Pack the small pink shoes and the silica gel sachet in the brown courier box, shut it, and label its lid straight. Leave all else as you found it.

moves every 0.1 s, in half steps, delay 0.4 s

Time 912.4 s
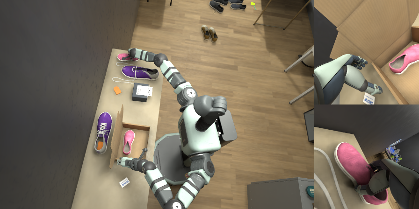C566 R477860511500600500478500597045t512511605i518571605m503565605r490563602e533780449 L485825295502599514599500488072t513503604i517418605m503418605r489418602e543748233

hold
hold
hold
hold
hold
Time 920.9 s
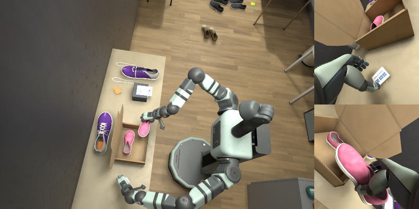C566 R513827359501600501400500510043t512511604i517569606m503564605r490561602e578742401 L482852268500600500560500420055t513495605i517427605m503426605r489426602e560773238

R480506442500484500500 L504514503
R491502471 L504506503
hold
R503498505498500501500
hold
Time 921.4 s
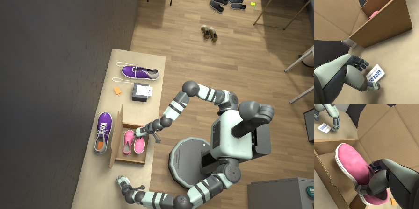C566 R504831334500600501401501488043t512511604i517569606m503564605r490561602e571749384 L482859268500600500560500420055t513495605i517427605m503426605r489426602e559778239

hold
hold
hold
L504496503
R504498507 L505496504
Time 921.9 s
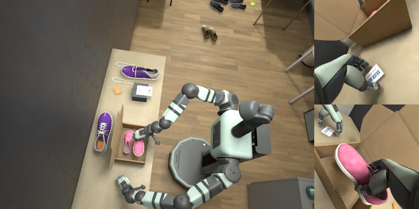C566 R503831332500600500401500485043t512511604i517569606m503564605r490561602e570751381 L482859268500600500560500420055t513495605i517427605m503426605r489426602e558778240

L505496504
hold
hold
hold
R503518501
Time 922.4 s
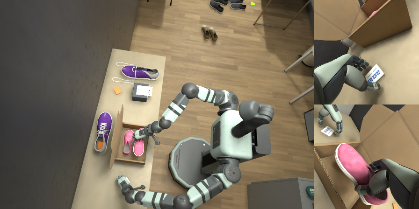C566 R503831333500600500401500485043t512511604i517569606m503564605r490561602e570751381 L482859268500600500560500420055t513495605i517427605m503426605r489426602e558778240

R502540504
R502564504500502500500
R500576504
R502578504
R502570504
R502558504
